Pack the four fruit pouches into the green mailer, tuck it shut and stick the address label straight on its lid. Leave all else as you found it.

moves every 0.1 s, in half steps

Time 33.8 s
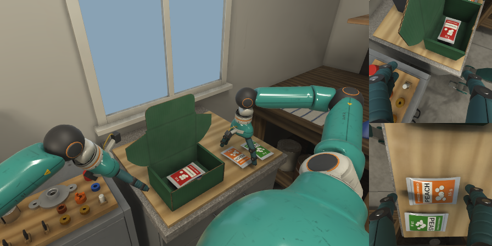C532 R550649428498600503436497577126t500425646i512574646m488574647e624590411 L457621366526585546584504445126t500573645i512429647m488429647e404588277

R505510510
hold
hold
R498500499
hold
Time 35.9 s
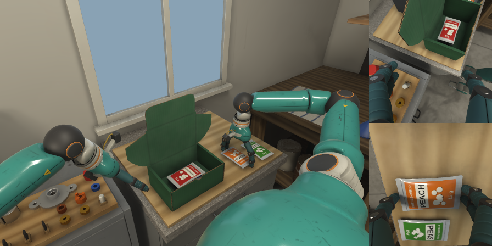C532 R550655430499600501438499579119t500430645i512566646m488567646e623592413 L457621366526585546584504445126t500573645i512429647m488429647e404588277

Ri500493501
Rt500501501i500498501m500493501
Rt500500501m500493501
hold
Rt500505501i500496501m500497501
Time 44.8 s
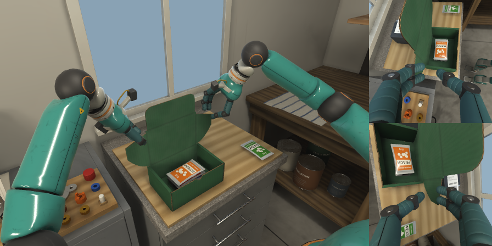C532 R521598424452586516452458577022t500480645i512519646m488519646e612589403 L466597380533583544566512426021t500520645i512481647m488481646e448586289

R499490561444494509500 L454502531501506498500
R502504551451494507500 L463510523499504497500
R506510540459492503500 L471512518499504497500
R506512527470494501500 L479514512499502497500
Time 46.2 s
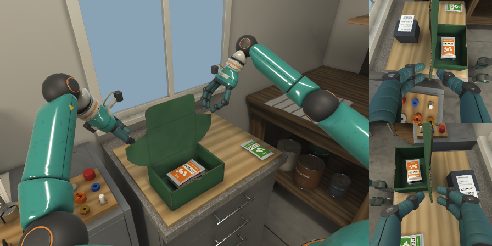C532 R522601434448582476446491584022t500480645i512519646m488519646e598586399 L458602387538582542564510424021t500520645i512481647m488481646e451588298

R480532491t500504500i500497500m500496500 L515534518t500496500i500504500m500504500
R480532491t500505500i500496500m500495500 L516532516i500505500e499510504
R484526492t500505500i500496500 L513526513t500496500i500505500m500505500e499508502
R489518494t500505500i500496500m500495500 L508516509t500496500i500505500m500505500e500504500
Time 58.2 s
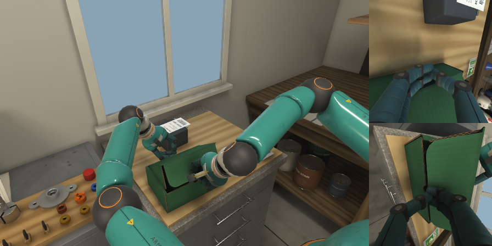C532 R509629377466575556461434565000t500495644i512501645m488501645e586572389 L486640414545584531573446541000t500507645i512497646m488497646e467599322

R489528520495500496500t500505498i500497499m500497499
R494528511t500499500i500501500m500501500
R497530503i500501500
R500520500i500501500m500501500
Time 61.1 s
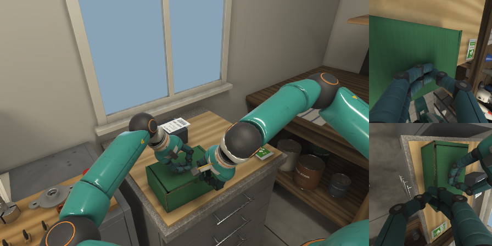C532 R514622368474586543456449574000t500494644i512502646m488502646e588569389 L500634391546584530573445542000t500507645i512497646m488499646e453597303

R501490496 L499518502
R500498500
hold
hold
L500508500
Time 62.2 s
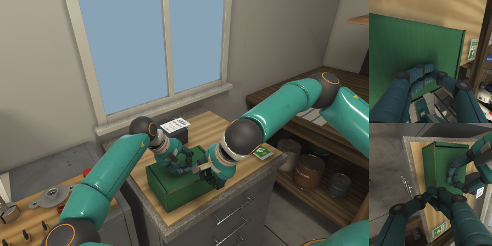C532 R514621367474587543455450574000t500494644i512502646m488502646e588569389 L499636391545584531573445542000t500508645i512500645m488500645e452598303

R504500518503498503500t500497500i500504500m500504500 L501498503499500502500
R509502537508496507500t500490501i500512501m500511501 L499484497497498503500
R515504562511492510500t500486501i500517501m500516501 L486468472496496505500
R518504580515488513500m500514500 L471458442496496505500
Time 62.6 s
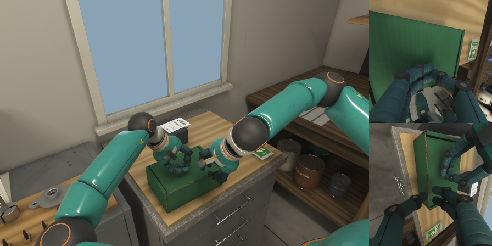C532 R517622378467582547455443569013t500483645i512514647m488513647e594570392 L497632387543585530573448544000t500507645i512498646m488498646e452596301

R518506599520486517500m500509500 L462454424496494507500
R515510613521484518500e590526539 L458454418493492508500
R510512621521484518500e592530533 L455462413492494510500e482462422
R506512622521484520500e584536526 L454474411492494510500e487466420
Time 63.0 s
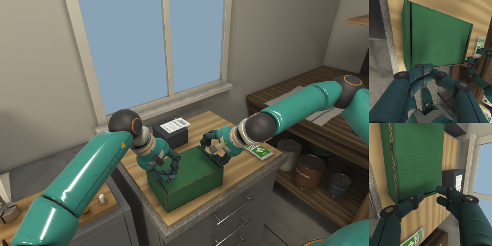C532 R519623402452569554457428554023t500479645i512519647m488519646e613575400 L488623369535589528574455550000t500507645i512498646m488498646e447589285

R500510614521484520500e574536518 L455484413493494508500e489474420
R499512605521484518500 L459492421493496508500
R497512585516488514500 L466496438494496506500
R497512565511492510500 L473498453496498505500
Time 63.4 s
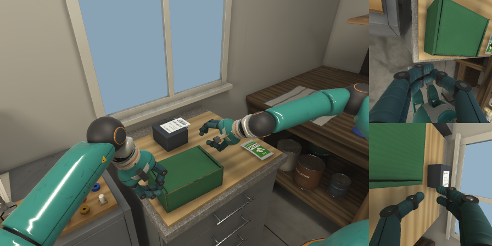C532 R518625423439555557461417539023t500479645i512519647m488519646e626583403 L480621354529592526574461554000t500507645i512498646m488498646e445584269

R498502537 L485496474
R501502511503498503500
L500500500498500499500
R500500500500500500500
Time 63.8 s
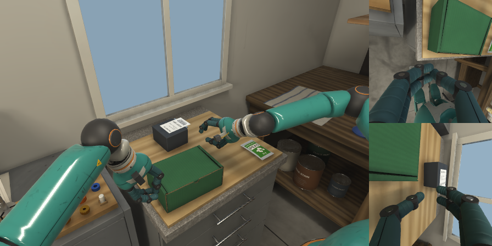C532 R518625426437552557462415536023t500479645i512519647m488519646e628585404 L478621352529592525575462554000t500507645i512498646m488498646e445583266

hold
hold
B501500500
B509496500
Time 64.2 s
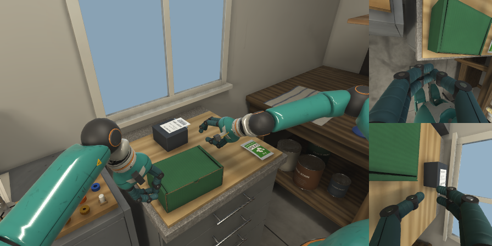C532 R518625426437553557462415536023t500479645i512519647m488519646e628585404 L478621352529592525575462554000t500507645i512498646m488498646e445583266

B522489500
B535482500
B543478500
B544477500
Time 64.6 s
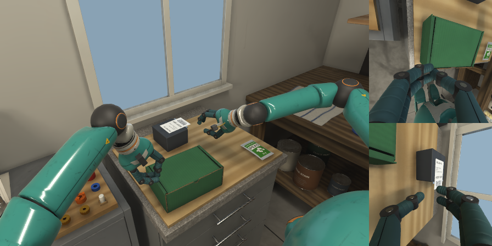C532 R517625443437553557462415537023t500479645i512519647m488519646e627585418 L477621369529593525575462555000t500507645i512498646m488498646e444583281

B537481500
B524488500
hold
hold
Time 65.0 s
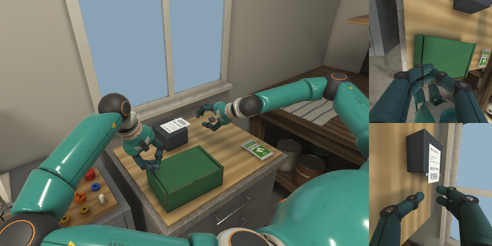C532 R517626454437553557462415537023t500479645i512519647m488519646e627585431 L477621380529593524575462555000t500507645i512498646m488498646e444584294

hold
R501500498
hold
hold
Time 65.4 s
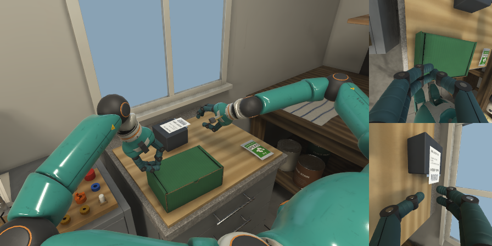C532 R517625452437553557462415537023t500479645i512519647m488519646e627585430 L477621379529593525575462555000t500507645i512498646m488498646e444583293

hold
R492514504502498501500
R482532515505498504500
R475550525506496506500
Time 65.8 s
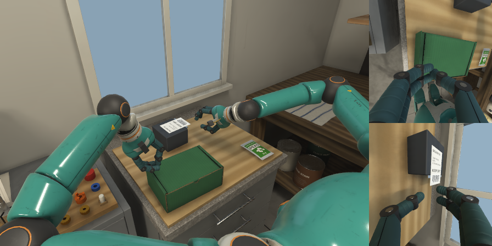C532 R514630454436550558463414534023t500479645i512519647m488519646e625588431 L477621378529593525575462554000t500507645i512498646m488498646e444583293

R468554525508494507500
R474548521507494504500
R480534515505496504500
R489516509
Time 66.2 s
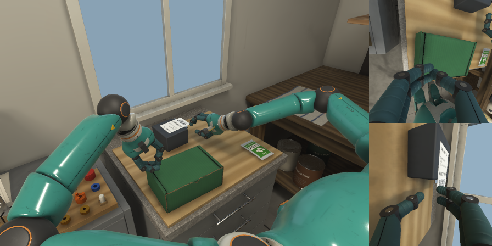C532 R509639459432546557465411529023t500479645i512519647m488519646e622597432 L477621378529593525575462554000t500507645i512498646m488498646e444583293

R497506503
R500500500
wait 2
R497496503
R491490508e492488499
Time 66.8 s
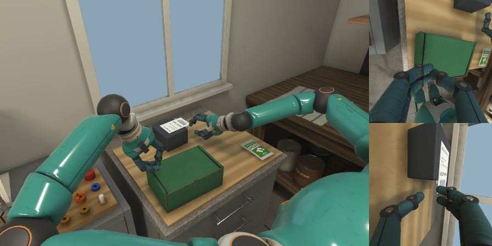C532 R509639459432546557465411529023t500479645i512519647m488519646e621598432 L477621378529593525575462554000t500507645i512498646m488498646e444583293

R483492513e484488499
R475498519
R472500520
R476500521
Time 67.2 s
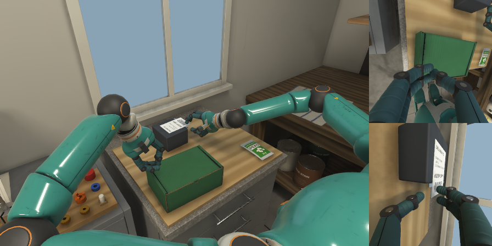C532 R504638463432546557465411529023t500479645i512519647m488519646e617596432 L477621378529593525575462554000t500507645i512498646m488498646e444584293

R482500515
R491500509
hold
hold
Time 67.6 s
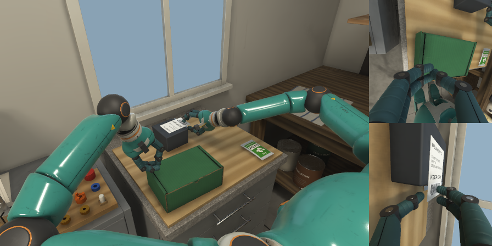C532 R502638465432546557465411529023t500479645i512519647m488519646e614597431 L477621378529593525575462554000t500507645i512498646m488498646e444584293

Rt500504500i500495499m500496500
R500500500i500494499m500495500
Rt500504500i500494500
Rt500504500i500495500m500495500
Rt500504500i500496500m500495500
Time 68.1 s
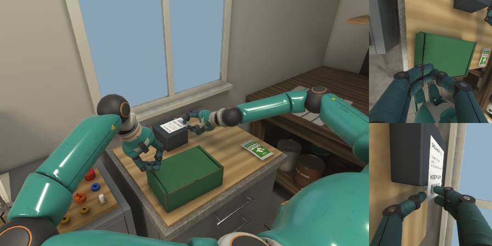C532 R502638465432546557465411529013t500484645i512513647m488514646e614597431 L477621378529592525575462554000t500507645i512498646m488498646e444584293

Rt500504500i500495500m500495500
Rt500504500i500495500m500495500
Rt500504500i500495500m500495500
Rt500504500i500495500m500495500
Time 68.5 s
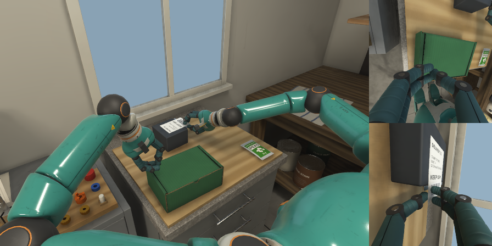C532 R502638465432546557465411529002t500489645i512508647m488509647e614597431 L477621378529593525575462554000t500507645i512498646m488498646e444584293

Rt500504500m500495500
Rt500501499i500498499m500499499
Rt500503499i500496498m500498499
Rt500503498
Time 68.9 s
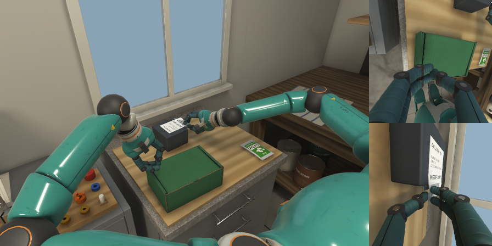C532 R502637465432546557465411529000t500490645i512507647m488507647e615597431 L477621378529593525575462554000t500507645i512498646m488498646e444584293

Rt500504498i500496498m500497499
hold
Rt500504499
Rm500498499
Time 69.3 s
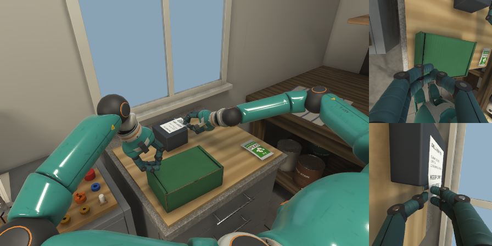C532 R502637465432546557465411529000t500490645i512507647m488506647e614597431 L477621378529593525575462554000t500507645i512498646m488498646e444584293

R500500500
R500492500i500495499
R500480500500498500500 L502502501
R499466497
